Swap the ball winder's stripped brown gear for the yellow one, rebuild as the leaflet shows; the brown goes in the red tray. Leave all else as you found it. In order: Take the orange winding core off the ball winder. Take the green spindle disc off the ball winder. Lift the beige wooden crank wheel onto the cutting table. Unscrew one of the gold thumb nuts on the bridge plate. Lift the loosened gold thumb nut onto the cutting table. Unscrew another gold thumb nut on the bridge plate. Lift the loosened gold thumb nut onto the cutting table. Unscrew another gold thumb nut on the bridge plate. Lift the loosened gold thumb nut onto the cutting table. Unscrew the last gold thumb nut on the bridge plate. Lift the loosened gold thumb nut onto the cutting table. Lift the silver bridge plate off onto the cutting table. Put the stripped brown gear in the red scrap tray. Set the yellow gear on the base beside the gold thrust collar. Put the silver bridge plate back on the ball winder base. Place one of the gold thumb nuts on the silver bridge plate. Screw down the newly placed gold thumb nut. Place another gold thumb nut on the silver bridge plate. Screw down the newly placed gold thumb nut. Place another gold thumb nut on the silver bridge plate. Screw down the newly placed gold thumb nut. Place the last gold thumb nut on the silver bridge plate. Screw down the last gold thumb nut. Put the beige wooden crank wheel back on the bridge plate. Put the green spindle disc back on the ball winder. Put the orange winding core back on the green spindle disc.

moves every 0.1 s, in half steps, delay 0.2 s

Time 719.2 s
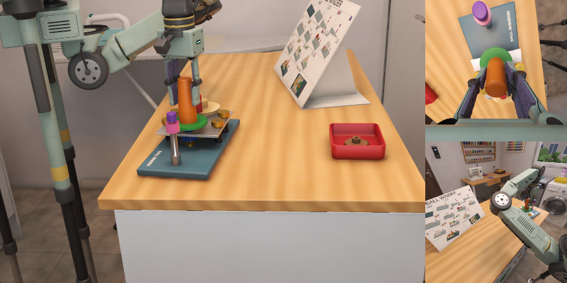C523 R481583509500600500412500547036e490545596

R500496500
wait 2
R500502500
R500506500
R500512500
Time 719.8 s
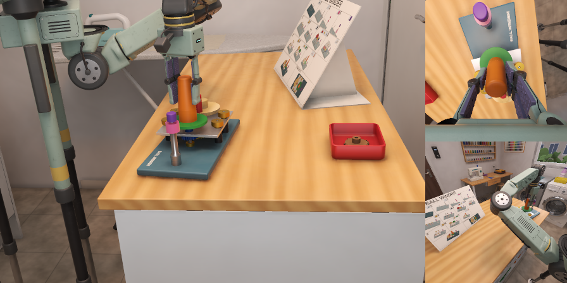C523 R481583509500600500412500547036e490545596

R502514501
R502514501
R500510500
R500506500
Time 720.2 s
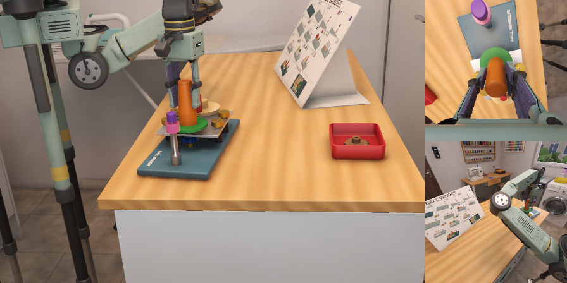C523 R481585509500600500412500547036e490546596

R500504500500500500520
hold
hold
hold
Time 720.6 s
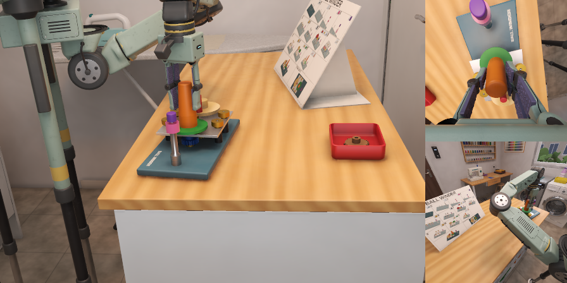C523 R481586509500600500412500547039e490547596

hold
hold
R500496500
R500482500
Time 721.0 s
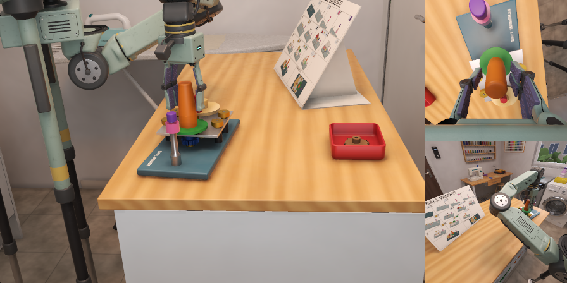C523 R481587509500600500412500547056e491547596

R500464500
R500440500
R497422503500500500534
R483422517
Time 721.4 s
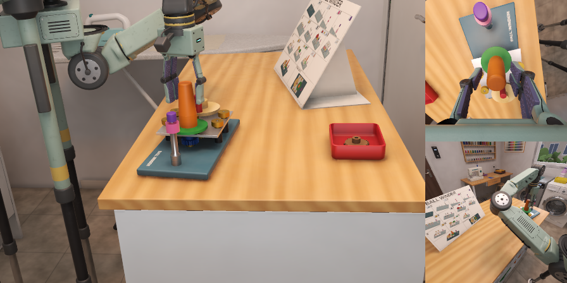C523 R482581509500600500412500547056e490545596

R466434537
R450462558
R439484571
R439500571
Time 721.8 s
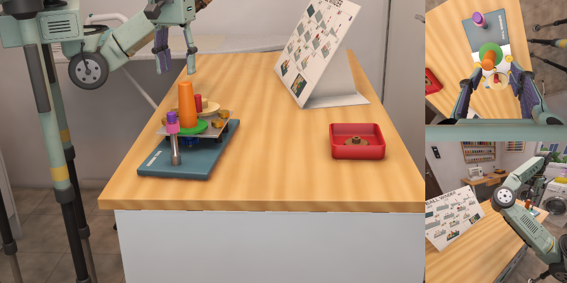C523 R477566514500600499412501547056e486538597

R445502564
R458502549
R473502532
R487502515
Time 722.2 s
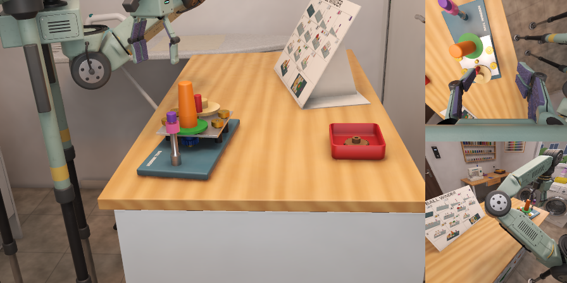C523 R464565528501600499412501547085e483537610

hold
hold
hold
hold
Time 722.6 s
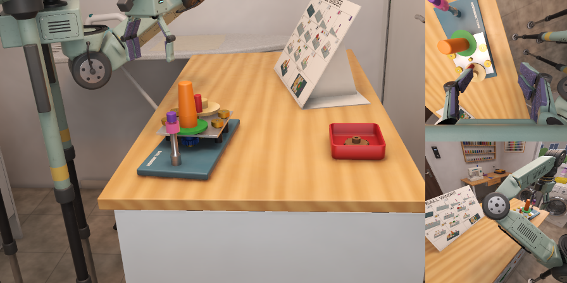C523 R462565531500600499412501547090e483537613

hold
hold
hold
hold
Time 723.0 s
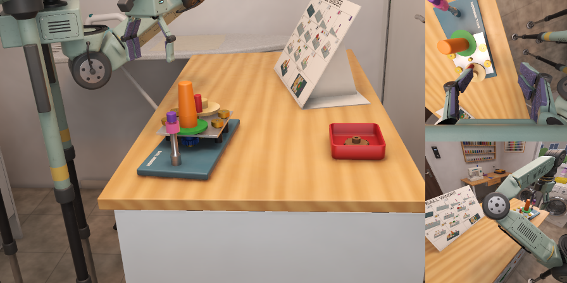C523 R462565531500600500412500547090e483537613

hold
hold
hold
hold
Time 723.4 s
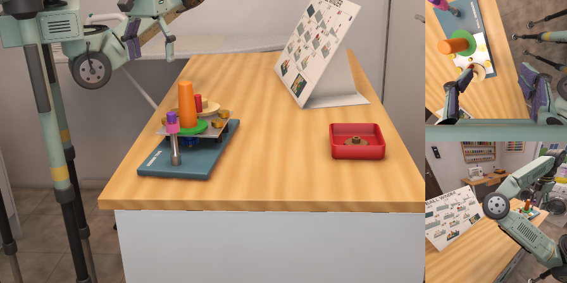C523 R462565531500600500412500547090e483537613

done
